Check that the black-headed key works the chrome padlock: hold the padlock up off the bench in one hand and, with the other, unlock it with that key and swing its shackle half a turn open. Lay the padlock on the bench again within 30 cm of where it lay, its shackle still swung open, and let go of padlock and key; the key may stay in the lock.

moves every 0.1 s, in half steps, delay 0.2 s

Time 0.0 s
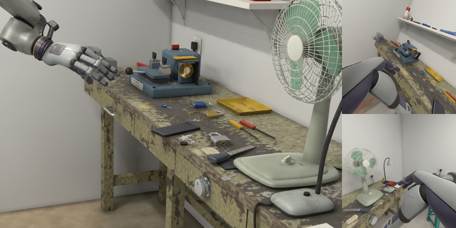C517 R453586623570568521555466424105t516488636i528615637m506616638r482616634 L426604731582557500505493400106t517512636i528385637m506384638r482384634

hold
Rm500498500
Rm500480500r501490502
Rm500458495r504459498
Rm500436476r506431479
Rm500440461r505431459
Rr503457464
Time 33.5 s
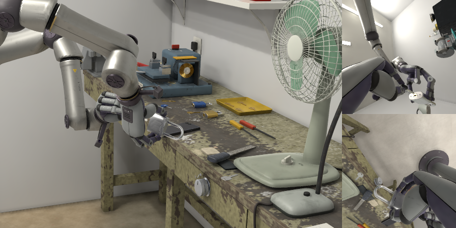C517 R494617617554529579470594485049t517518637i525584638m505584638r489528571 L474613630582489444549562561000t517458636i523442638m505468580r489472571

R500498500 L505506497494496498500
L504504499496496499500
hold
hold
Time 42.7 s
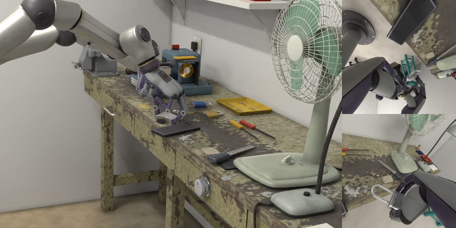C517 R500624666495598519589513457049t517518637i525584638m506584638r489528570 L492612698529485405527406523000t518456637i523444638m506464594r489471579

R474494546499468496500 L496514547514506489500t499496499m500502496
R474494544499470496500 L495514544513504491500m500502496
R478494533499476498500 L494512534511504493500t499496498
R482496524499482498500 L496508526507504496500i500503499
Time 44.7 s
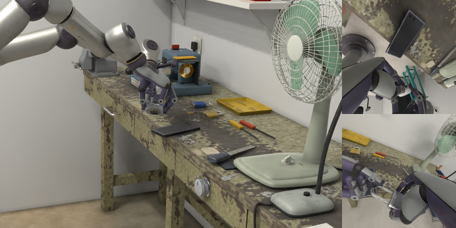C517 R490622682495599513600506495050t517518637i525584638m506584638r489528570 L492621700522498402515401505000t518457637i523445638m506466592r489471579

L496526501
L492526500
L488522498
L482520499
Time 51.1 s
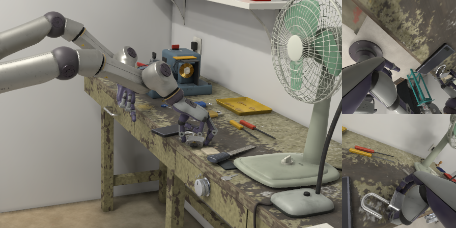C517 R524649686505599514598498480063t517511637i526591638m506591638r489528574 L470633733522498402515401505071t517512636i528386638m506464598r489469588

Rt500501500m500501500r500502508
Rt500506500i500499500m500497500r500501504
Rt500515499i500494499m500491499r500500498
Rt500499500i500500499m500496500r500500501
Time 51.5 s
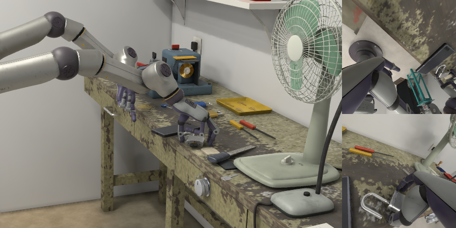C517 R524649686505599514598498480074t517508637i526595638m506601638r489530586 L470633733522498402515401505071t517512636i528386638m505463598r489469588

R500498500t500495500m500497500r500500501
R500486500t500491500
R500472500t500497500
R498456499
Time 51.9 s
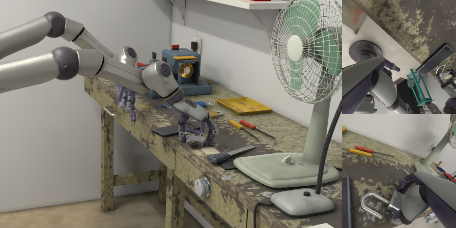C517 R524649686505599514598498480066t517511637i526593637m505595638r489530588 L470633733522498402515401505071t517512636i528386638m505464598r489469588

R492446498t500498500i500503500m500502500
R474442488t500492500i501508501m500508500
R456444481t500487500i501511501m500513500
R438448475t500484499i501513501m500517500
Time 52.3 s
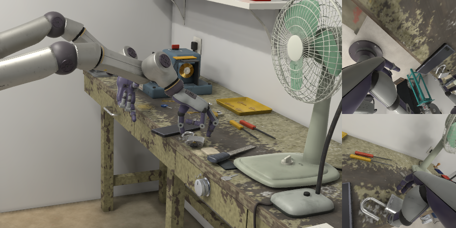C517 R523640686505599514598497480070t517508637i526595637m506595638r489530588 L470633733522498402515401505071t517512636i528386638m506464598r489469588

R429454473t500487499i501513499m500514500
R433460474t500492499
R444468477
R465480485
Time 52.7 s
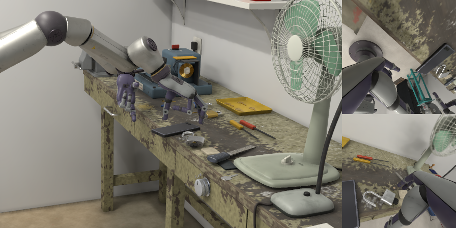C517 R511629681506599513598497480104t516491636i528610639m505612638r489530588 L470633733522498402515401505071t517512636i528386638m505464598r489469588

Ri500501500
R498502499 L502500501
hold
L500500500
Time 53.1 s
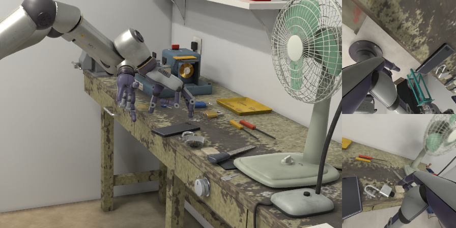C517 R503624678506599514598497480105t516488636i528615637m505616638r489530588 L470633733522498402515401505071t517512636i528386638m506464598r489469588

hold
hold
hold
hold
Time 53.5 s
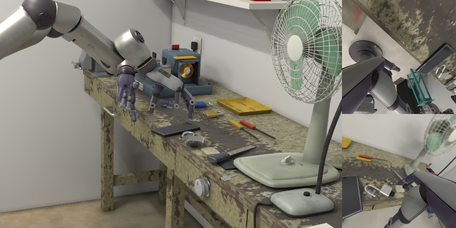C517 R503624678505599514598498480105t517488636i528615637m506616638r489530588 L470633733522498402515401505071t517512636i528386638m505463598r489469588

hold
hold
hold
hold
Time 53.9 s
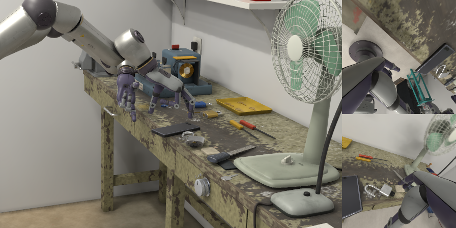C517 R503624678505599514598498480105t517488636i528615637m505616638r489530588 L470633733522498402515401505071t517512636i528386638m506463598r489469588

done
